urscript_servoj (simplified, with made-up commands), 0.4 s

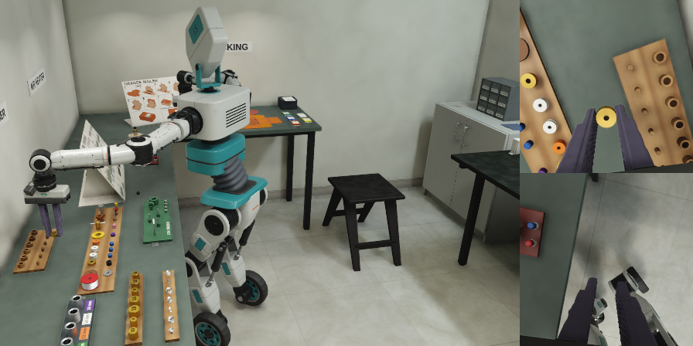R joints 98 51 -80 128 -76 100 -56, 334 -183 182, 0 0 -100, -71 -71 0, 26. L joints 90 105 -88 59 -91 92 -106, 183 776 103, 0 0 -100, 86 50 0, 25. Torso joints 329. Base. Camera -1047 1640 899, 43 -81 -39, -88 -47 1
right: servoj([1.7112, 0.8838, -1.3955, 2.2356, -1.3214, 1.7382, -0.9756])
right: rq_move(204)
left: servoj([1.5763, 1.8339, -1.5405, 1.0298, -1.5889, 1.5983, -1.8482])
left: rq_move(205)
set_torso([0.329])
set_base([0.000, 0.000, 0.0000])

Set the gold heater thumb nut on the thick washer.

right: servoj([1.7102, 0.8846, -1.3959, 2.2362, -1.3224, 1.7371, -0.9763])
left: servoj([1.5666, 1.9172, -1.3662, 1.3344, -1.6190, 1.7694, -1.4484])
left: rq_move(217)
set_base([0.000, 0.000, 0.0002])
